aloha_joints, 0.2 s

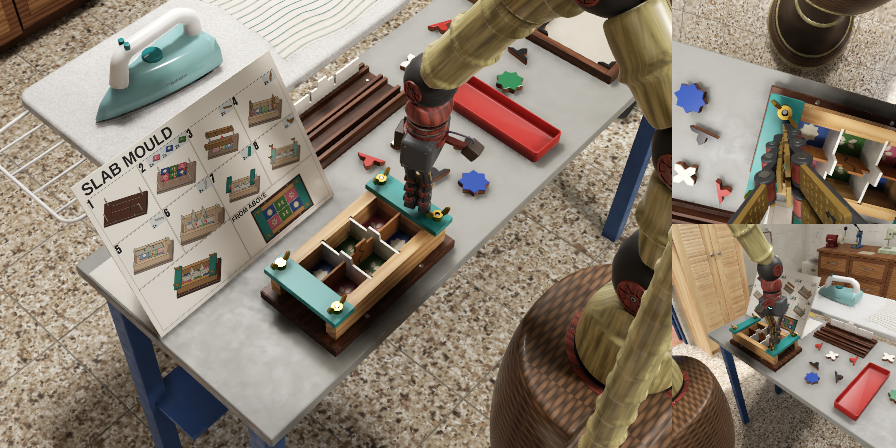R joints 5 4 34 112 0 30 -24, 462 -40 954, 0 0 -100, -32 95 0, 0. Torso joints 262. Base. Camera -156 816 2207, 43 -45 -78, -73 -69 0
[0.093, 0.062, 0.590, 1.959, 0.000, 0.524, -0.418, 0.00, 0.262, 0.000, 0.000, 0.000]

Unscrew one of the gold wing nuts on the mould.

[0.067, 0.014, 0.605, 2.018, 0.012, 0.494, -0.400, 0.00, 0.262, 0.000, 0.000, 0.000]
